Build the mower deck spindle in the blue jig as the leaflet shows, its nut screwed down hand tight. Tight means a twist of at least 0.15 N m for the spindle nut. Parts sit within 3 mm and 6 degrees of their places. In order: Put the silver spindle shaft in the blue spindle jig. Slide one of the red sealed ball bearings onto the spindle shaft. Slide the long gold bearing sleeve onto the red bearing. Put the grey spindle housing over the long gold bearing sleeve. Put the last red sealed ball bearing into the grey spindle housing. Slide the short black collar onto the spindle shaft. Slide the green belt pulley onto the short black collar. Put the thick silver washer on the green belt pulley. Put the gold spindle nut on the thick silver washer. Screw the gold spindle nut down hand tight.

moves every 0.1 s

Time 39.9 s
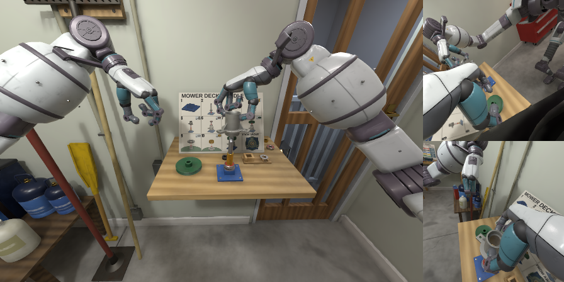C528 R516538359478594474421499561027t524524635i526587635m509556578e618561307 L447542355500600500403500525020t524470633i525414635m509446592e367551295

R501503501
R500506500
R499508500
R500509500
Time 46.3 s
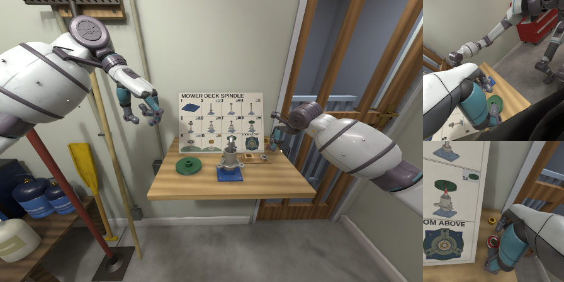C528 R576593408474596510537500593030t524524634i525593635m509554593e638579285 L447542355500600500403500525020t524470633i525414635m509446592e367551296

R500515501
R500510500
hold
hold
Rt500501500i500498501
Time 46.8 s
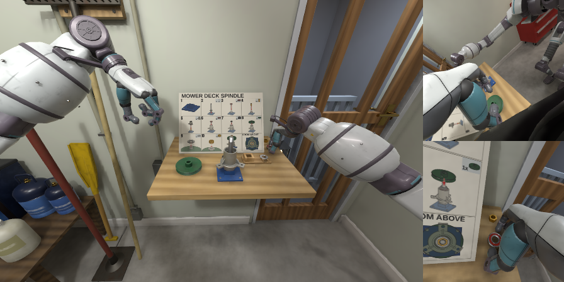C528 R576596408474596510537500593030t524524633i525593635m509554593e638580284 L447542355500600500403500525020t524470633i525414635m509446592e367551296

Rt500505500i500495501
hold
Rt500505500i500495500
Rt500503500i501495500
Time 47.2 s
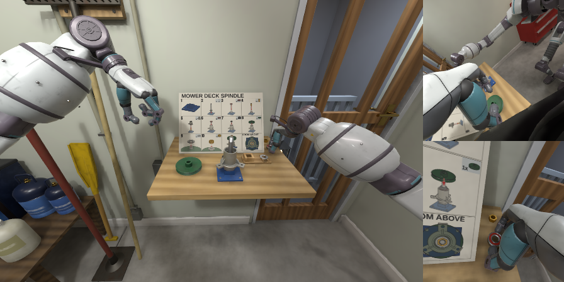C528 R576596408474596511537500593022t524529633i525588635m509554593e638580284 L447542355500600500403500525020t524470633i525414635m509446592e367551296

Ri501495500
Rt500499500i500499500
Rt500502499i500497499m500500498
Rt501505498i501494498m500499496
Rt501507498i501493498
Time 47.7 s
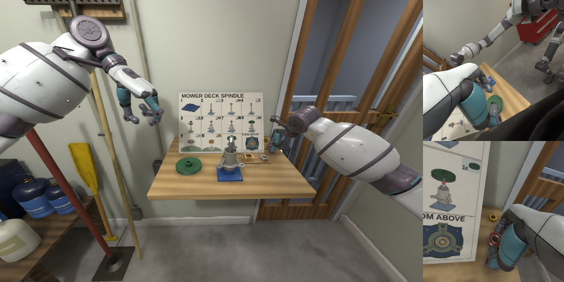C528 R576596408474596510537500593021t524529633i525586635m509554592e638580284 L447542355500600500403500525020t524470633i525414635m509446592e367551296

Rt500508498i501492498m500500496
Rm500500496
Ri501492498m500500496
Rm500500496
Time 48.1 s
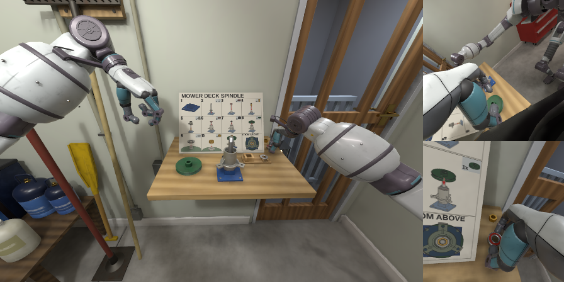C528 R576596408474596510537500593019t524530633i525585635m509554587e638580284 L447542355500600500403500525020t524470633i525414635m509446592e367551296

Rt501507498m500500496
R500500500m500500496
R500495500
R500486498t500506499i501493498m500501497
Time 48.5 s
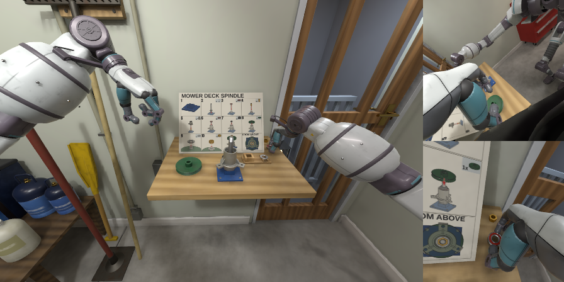C528 R576595408474596510537500593019t524531633i525585635m509554581e638580284 L447542355500600500403500525020t524470633i525414635m509446592e367551296

R503472489500498500500t500503499i501495498
R506462479500496500500t500502499i500496499
R509456469500493500500i501496499m500501499
R508456463500491500500t501504498i501495498
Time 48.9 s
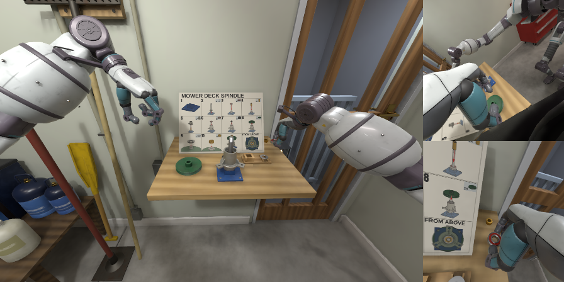C528 R578582400474596509532500595020t524530633i525586635m509555579e643574281 L447542355500600500403500525020t524470633i525414635m509446592e367551295

R498458461500487500500i501493498
R483461462499484500500t501505498i501493497
R469466466499481500500t500506498i501492497
R460470470499479501500t500507498i501491497
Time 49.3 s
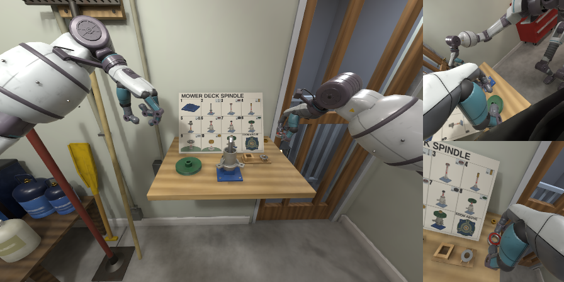C528 R574568387473596505516499599020t525530633i525585635m509556579e648568277 L447541355500600500403500525020t524470633i525414635m509446592e367551296

R455475473499479501500
R452477476499479501500
R449478478499479501500
R447480479499478501500
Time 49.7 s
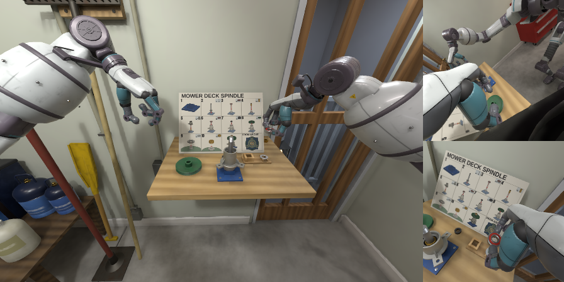C528 R556558376473596497487499599020t524530633i525585635m509556579e643567284 L447542355500600500403500525020t524470633i525414635m509446592e367551296

R446481480499478500500
R446482480499479500500
R446483480499479501500
R447487480500480501500
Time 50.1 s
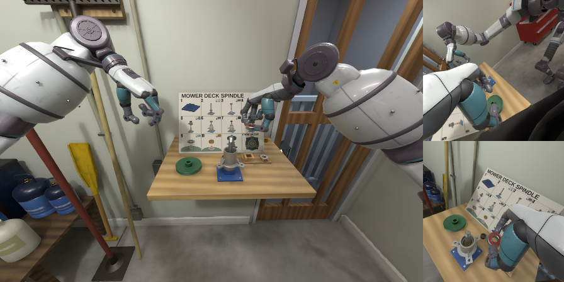C528 R532550366476596488455500589020t524530633i525585635m509556579e632565295 L447542355500600500403500525020t524470633i525414635m509446592e367551296

R454496483500482501500
R463504486500486500500
R478512492499491501500
R491514496
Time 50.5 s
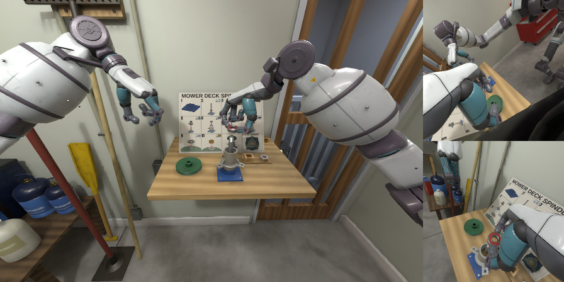C528 R517550360479596484438500579020t524530633i525585635m509556579e624567302 L447542355500600500403500525020t524470633i525414635m509446592e367551296

R499510499
R500503500500500500500
hold
hold
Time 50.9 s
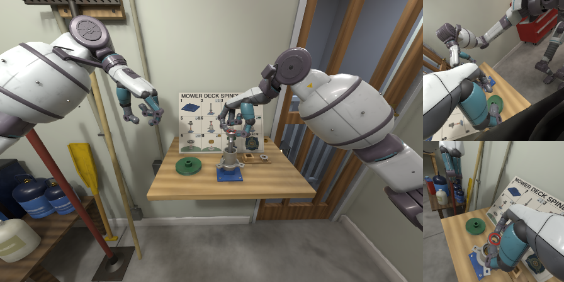C528 R516553360479596483437500578020t524530633i525585635m509556579e624568302 L447542355500600500403500525020t524470633i525414635m509446592e367551296

R500504500
R501507500
R501509500
R500510500
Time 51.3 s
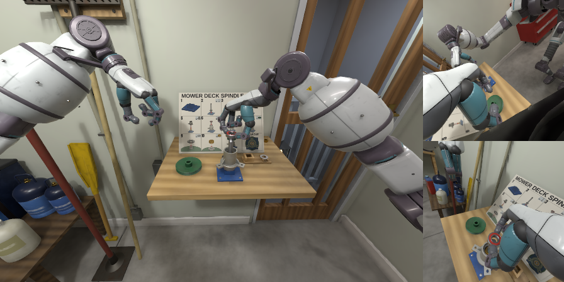C528 R517555360479596483437500578020t524530633i525585635m509556579e624569301 L447542355500600500403500525020t524470633i525414635m509446592e367551296

R500514500
R500519500
R500524500
R500526500
